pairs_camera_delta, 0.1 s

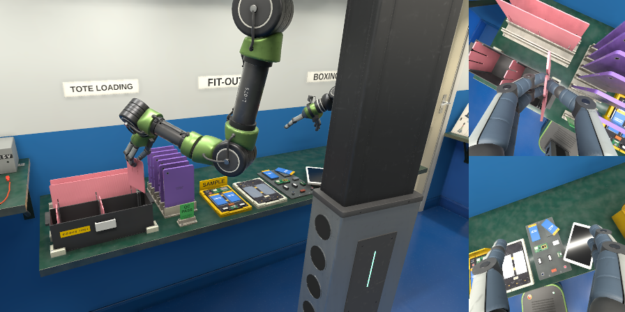R 308 -135 1509, -23 47 85, 96 -1 26, 126, tips 0 -75 146, 12 74 147, -12 74 147. L -357 17 1197, -44 72 54, 63 -19 75, 0, tips 0 6 145, 12 -9 146, -12 -8 146. Base. Camera 1542, 3 -93 -37

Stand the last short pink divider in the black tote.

R: position x=+0 y=+0 z=+0 rotation rx=-0.1 ry=+0.0 rz=+0.0 | L: position x=+13 y=+9 z=-16 rotation rx=-0.5 ry=+11.6 rz=+4.6 thumb thumb_x=+0 thumb_y=-13 thumb_z=-6 index index_x=+0 index_y=+10 index_z=-5 middle middle_x=+0 middle_y=+11 middle_z=-5 | base forward=+0 left=+0 turn_left=+0.0
